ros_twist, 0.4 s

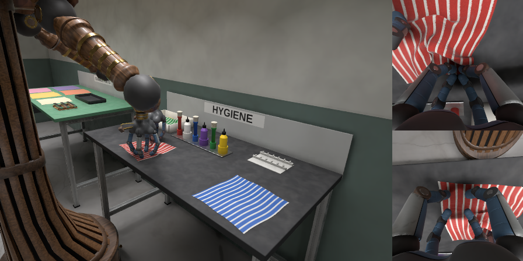R 384 -273 19, 0 0 -100, 75 66 0, 56, tips 0 -37 179, 38 0 179, 0 38 179, -38 1 179. L 535 -152 18, 0 0 -100, -66 75 0, 13, tips 0 17 179, 17 0 179, 1 -16 178, -15 1 178. Base. Camera -206 -1243 529, 66 67 -33, 72 -70 2

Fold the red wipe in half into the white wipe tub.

right_twist: {linear: {x: 0.000, y: 0.000, z: 0.000}, angular: {x: 0.00, y: 0.00, z: 0.00}}
right_gripper: {position: 0.056}
right_thumb: {thumb_x: 0.000, thumb_y: 0.000, thumb_z: 0.000}
right_index: {index_x: 0.000, index_y: 0.000, index_z: 0.000}
right_middle: {middle_x: 0.000, middle_y: 0.000, middle_z: 0.000}
right_ring: {ring_x: 0.000, ring_y: 0.000, ring_z: 0.000}
left_twist: {linear: {x: 0.044, y: 0.008, z: 0.002}, angular: {x: 0.00, y: 0.00, z: 0.00}}
left_gripper: {position: 0.015}
left_thumb: {thumb_x: 0.000, thumb_y: 0.000, thumb_z: 0.000}
left_index: {index_x: 0.000, index_y: 0.000, index_z: 0.000}
left_middle: {middle_x: 0.000, middle_y: 0.000, middle_z: 0.000}
left_ring: {ring_x: -0.006, ring_y: -0.002, ring_z: 0.001}
cmd_vel: {linear: {x: 0.000, y: 0.000}, angular: {z: 0.000}}
